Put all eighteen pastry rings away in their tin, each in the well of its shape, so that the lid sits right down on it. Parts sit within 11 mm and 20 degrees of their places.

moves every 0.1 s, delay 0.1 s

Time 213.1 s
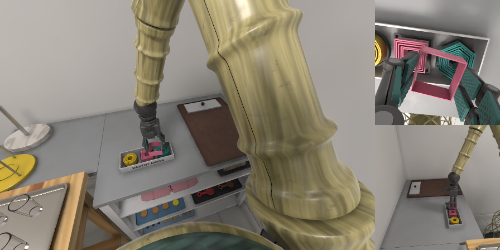C541 R454636369501600500597499523063e498478324 E476541

R481507498500494501500
R492504500
hold
hold
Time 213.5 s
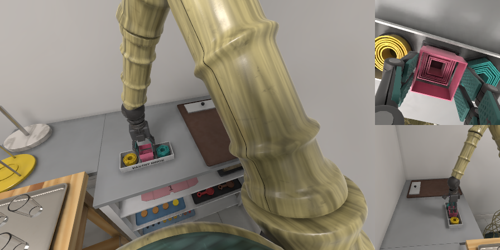C541 R446639369500600500595500531063e495480325 E476541

hold
hold
R501500500
hold
hold
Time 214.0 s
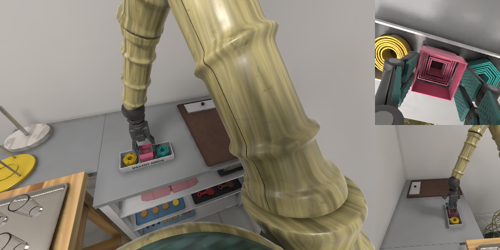C541 R446639369500600500595500531063e496480325 E476541

hold
R500500500500499500500
R500501499
R500503498500499500500
R500504499
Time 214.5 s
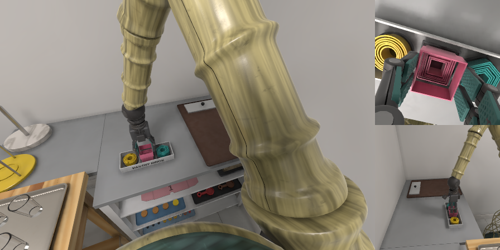C541 R446639368500600500595500532063e496480325 E476541

R500504500
R500504500
R500505499
R500505499
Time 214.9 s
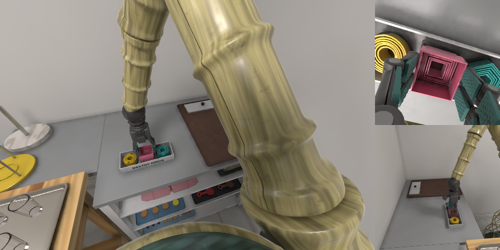C541 R446641368500600500595500533063e495481326 E476541

R500504500
R500503500
R500503500
R500504500
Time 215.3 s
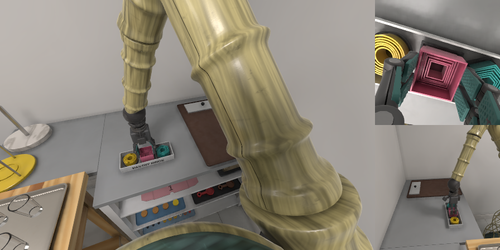C541 R446643368500600500595500533063e494483327 E476541

R500505500
R500505500
R500505500
R500505500
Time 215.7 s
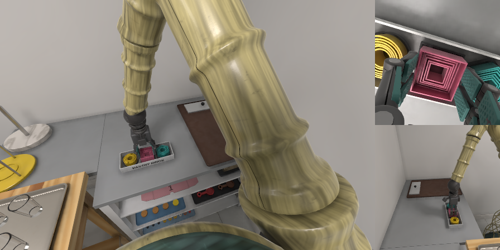C541 R446645368500600500595500533063e493484328 E476541

R500505500
R500505499
R500504499500499500510
R500502500500500500503
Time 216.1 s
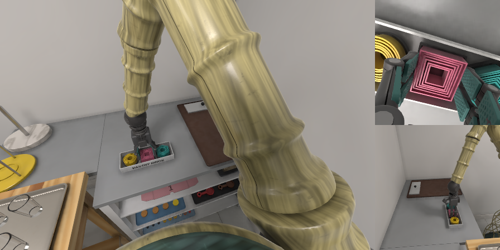C541 R446648368500600500594500533064e492485329 E476541

hold
hold
hold
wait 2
R500493500
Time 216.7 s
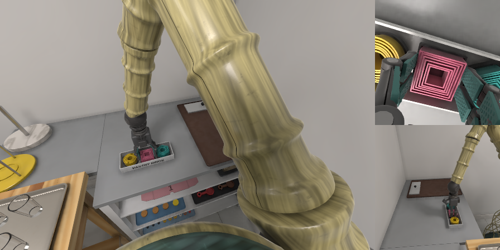C541 R446648368500600500595500533067e492486329 E476541

R501486501
R508484511
R515487522500500500479
R522491534
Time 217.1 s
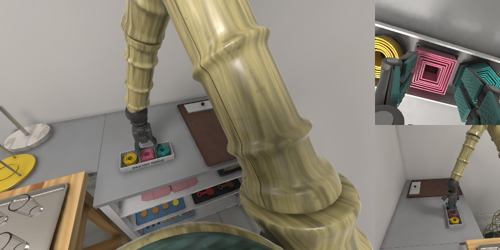C541 R449642372500600500595500533067e495483329 E476541

R527493540
R529494543
R529495542
R528496542
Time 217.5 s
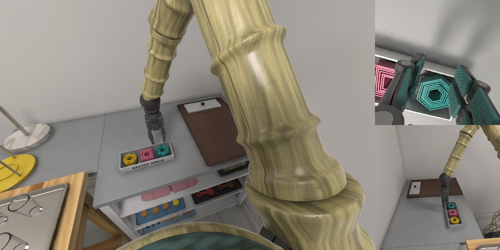C541 R460639390500600500595500532046e506483336 E476541

R528497542e528508522
R529498543e528510522
R530498543
R529498542
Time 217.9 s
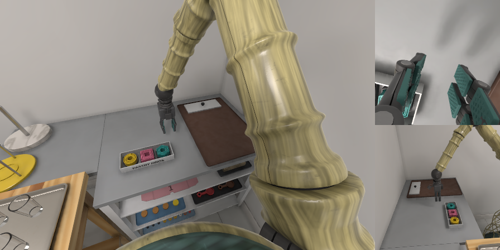C541 R475638411500600500595500533046e521489348 E476541

R528498542
R528498543
R529499542
R529499542
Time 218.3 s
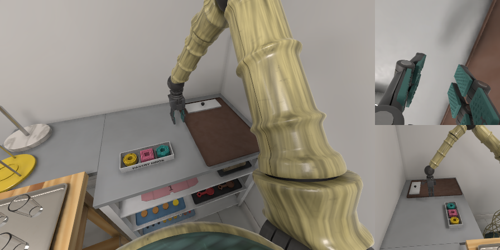C541 R488637430500600500595500532046e531495356 E476541

R527498542
R528499543
R529500543
R529500543
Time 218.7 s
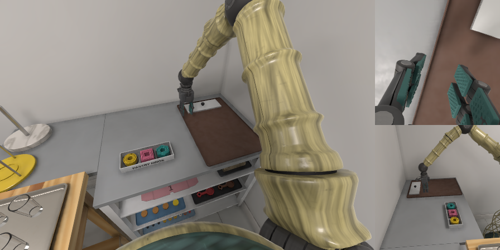C541 R501637449500600500595500533046e539504364 E476541

R529500543
R528500543
R528500543
R528501542e515532517
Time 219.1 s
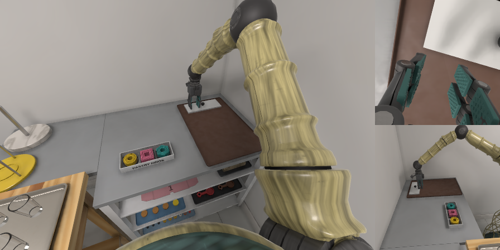C541 R513636469500600500595500532046e546516371 E476541

R528501542e514535517
R528502541e509537517
R524502537e504536516
R517503527
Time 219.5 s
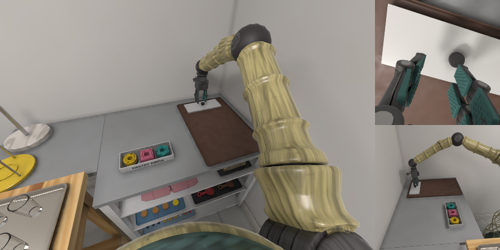C541 R526637486500600499595500532046e550532379 E476541

R509503516501500500500
R503501507
R500499502
hold
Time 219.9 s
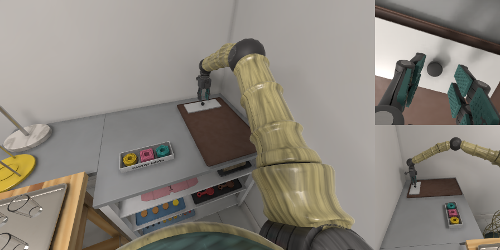C541 R528638491500600500595500532046e550538381 E476541

hold
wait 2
R499499499
hold
R499499499
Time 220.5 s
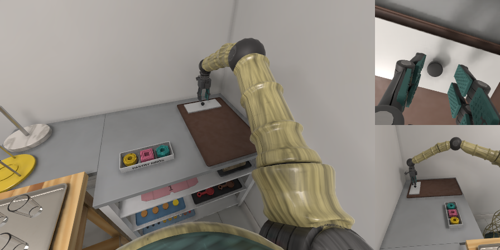C541 R528638491500600500595500532046e550537381 E476541

hold
hold
R499504498
R498510497
R499518498
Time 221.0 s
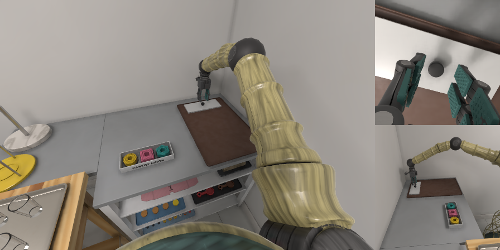C541 R528640491500600500595500532046e550538381 E476541

R499522499
R499519499
R499511499
R500504499
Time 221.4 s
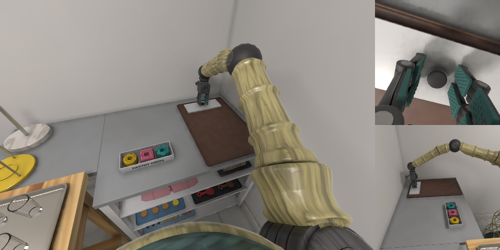C541 R528648490500600500595500532046e549541382 E476541

hold
hold
R499499499500500500468
hold
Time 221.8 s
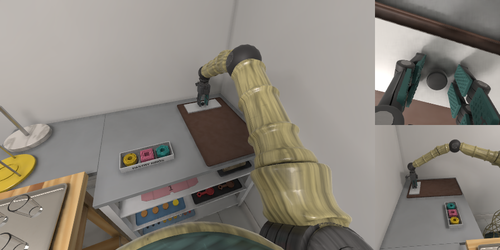C541 R528649490500600500595500532039e549542382 E476541

hold
hold
R500499500
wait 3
R500492499
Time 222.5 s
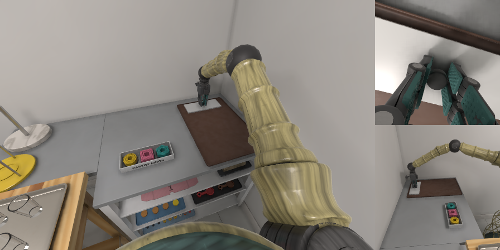C541 R528649490500600500595500532025e549542382 E476541

R498485498
R492479490
R485477479
R478478469
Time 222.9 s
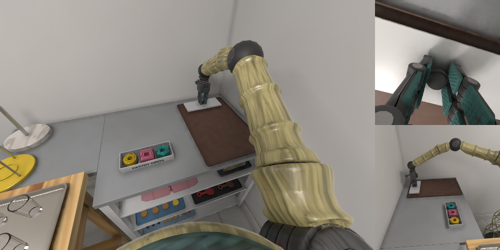C541 R525643487500600500595500532025e549533379 E476541

R473484461
R470490458
R469492458
R470493458
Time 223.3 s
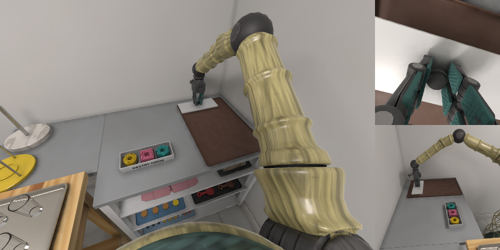C541 R513637471500600501595500532025e545515371 E476541

R470494458
R469495458
R468496458e487477484
R469496458
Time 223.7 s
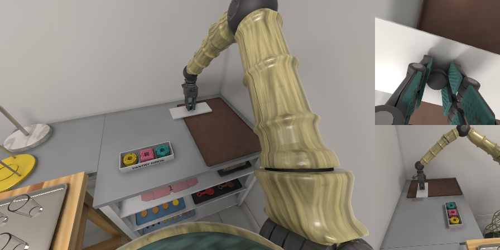C541 R500635452500600501595499532025e539503363 E476541

R470497457
R469497457
R469498458
R469498458
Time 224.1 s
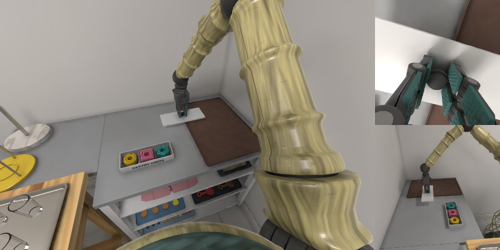C541 R487634433500600501595500532025e530494355 E476541

R470499458
R470499458
R469499458
R469499458
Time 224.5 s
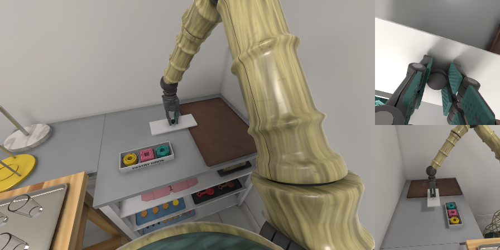C541 R475634417500600500595500532025e522489349 E476541

R470500458
R469500458
R469501458e478492481
R470501458e478493480
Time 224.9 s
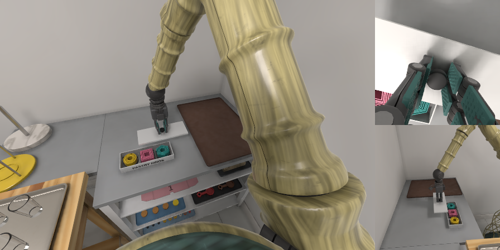C541 R462635398500600500595500532025e511484339 E476541

R471501459e477494479
R472502461e477496480
R473503464500500500500e478497482
R481503474e484499488
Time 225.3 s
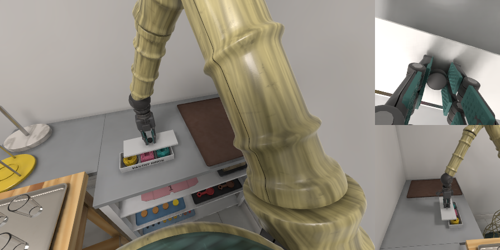C541 R448636380500600500595500532025e500481330 E476541

R489503484e491501494
R495502493
hold
hold
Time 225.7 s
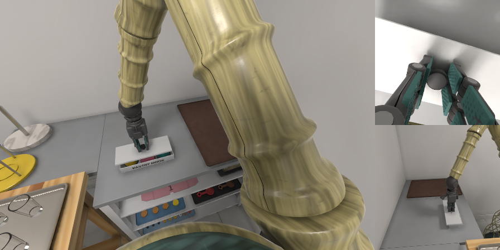C541 R443637371500600500595500532025e495481326 E476541

hold
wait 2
R501500501
hold
hold
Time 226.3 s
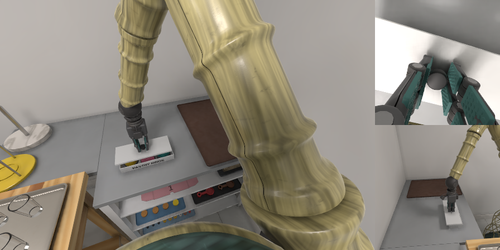C541 R443638372500600500595500532025e495481326 E476541

hold
R501499499
R502500497
R503502496
R504502496499500499500
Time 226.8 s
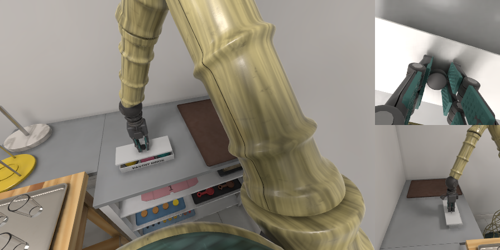C541 R443638371500600500595500532025e495481326 E476541

R504502496
R503502496
R503502496
R503502497
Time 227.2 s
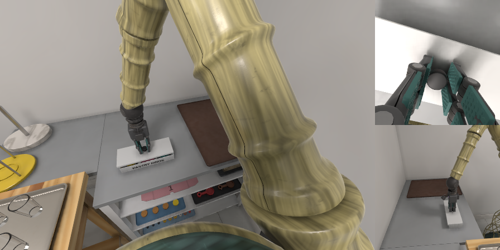C541 R445639369501600499595500532025e495481326 E476541

R503502497499500499500
R502503498
R500504500
R500505500
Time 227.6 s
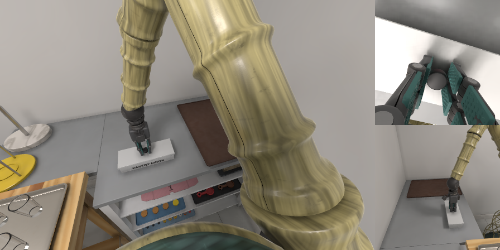C541 R446641368502600498595499532025e494482327 E476541

R500504500
hold
hold
hold
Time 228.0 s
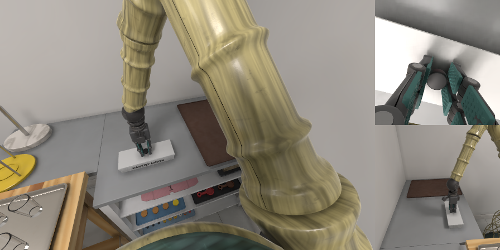C541 R446642369502600498595499532025e494483327 E476541

R500500500
R500503500
R500505500
R500507499
R500507500
R500508500
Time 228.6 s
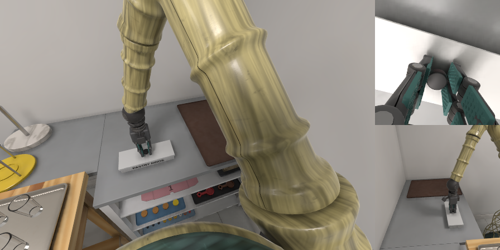C541 R446644369501600498595499532025e493484328 E476541

R500510500
R500513500
R500514500
R499500501
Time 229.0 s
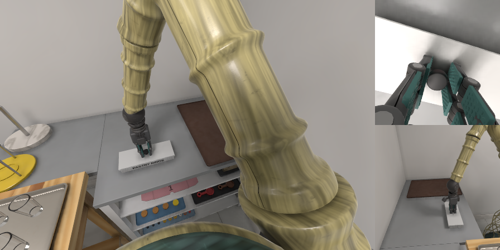C541 R446645369501600498595499533025e493484329 E476541

hold
hold
R500500500
hold
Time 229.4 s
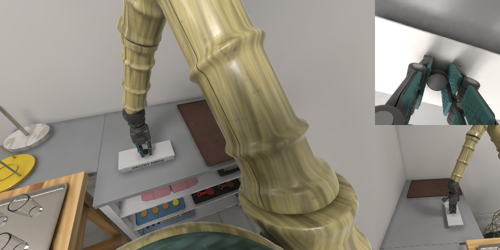C541 R446644369501600498595499533025e493484328 E476541

hold
R500501500500501500517
hold
R500501500500500500500
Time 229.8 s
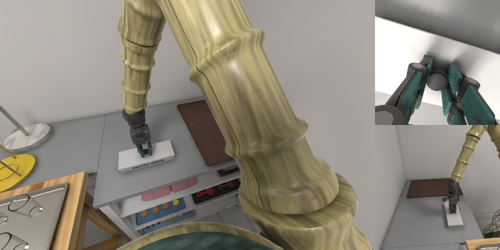C541 R446644369501600499595499532038e493484328 E476541

hold
R500500499
R500494499
R500486499500500500540
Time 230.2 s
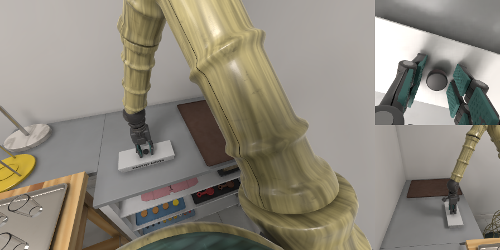C541 R446644369501600499595500532042e493484328 E476541

R501473497500500500540
R502460494500500500540
R505455487500500500540
R507454481500500500531
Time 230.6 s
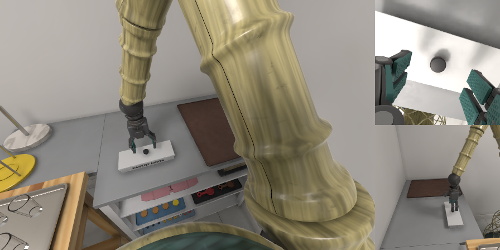C541 R447630367501600499595500532088e498477322 E476541

R509457477
R509462476
R507472481
R504483488
